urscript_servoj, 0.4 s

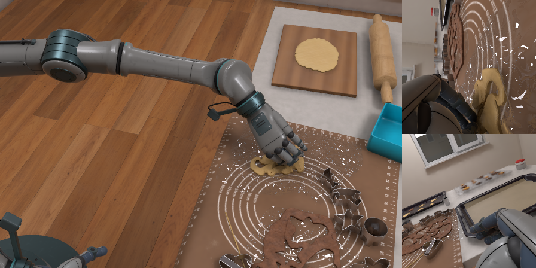R joints 161 93 20 140 15 58 -61, 537 -213 82, 61 61 -50, 72 -69 4, 93, tips 15 -10 122, 21 103 119, 4 105 123, -13 105 119, -28 101 98. L joints 106 -7 -21 31 -122 49 48, 828 128 16, 64 16 -75, -27 96 -2, 0, tips 16 -45 117, 21 -59 122, 4 -57 121, -12 -57 120, -28 -59 108. Torso joints 526. Camera 712 -517 732, -8 70 -71, 99 11 -1
servoj([2.8050, 1.6291, 0.3513, 2.4395, 0.2669, 1.0137, -1.0612]) # right
rq_move(0) # right
set_thumb([0.015, -0.010, 0.122]) # right
set_index([0.021, 0.103, 0.119]) # right
set_middle([0.004, 0.105, 0.123]) # right
set_ring([-0.013, 0.105, 0.119]) # right
set_little([-0.028, 0.101, 0.098]) # right
servoj([1.8560, -0.1163, -0.3581, 0.5354, -2.1283, 0.8519, 0.8312]) # left
rq_move(255) # left
set_thumb([0.016, -0.045, 0.117]) # left
set_index([0.021, -0.059, 0.122]) # left
set_middle([0.004, -0.057, 0.121]) # left
set_ring([-0.012, -0.057, 0.120]) # left
set_little([-0.028, -0.059, 0.108]) # left
set_torso([0.526])

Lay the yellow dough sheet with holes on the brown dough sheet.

servoj([2.8054, 1.6251, 0.3501, 2.4385, 0.2670, 1.0123, -1.0572]) # right
servoj([1.8520, -0.1151, -0.3598, 0.5300, -2.1304, 0.8532, 0.8336]) # left
rq_move(242) # left
set_thumb([0.016, -0.038, 0.120]) # left
set_index([0.021, -0.059, 0.123]) # left
set_middle([0.004, -0.058, 0.122]) # left
set_ring([-0.012, -0.054, 0.120]) # left
set_little([-0.028, -0.056, 0.108]) # left
